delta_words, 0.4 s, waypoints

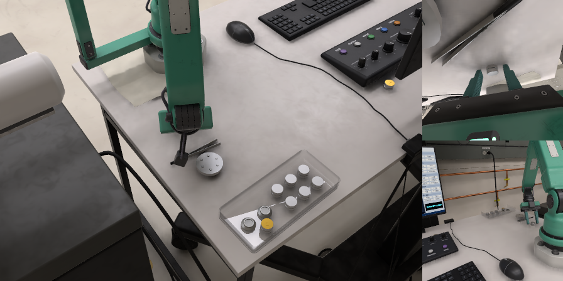R -59 763 692, -8 79 61, -99 0 -14, 45. Camera 781, 0 77 64, 100 -1 0

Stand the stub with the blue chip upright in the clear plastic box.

R right 0 tipaway 0 close 28
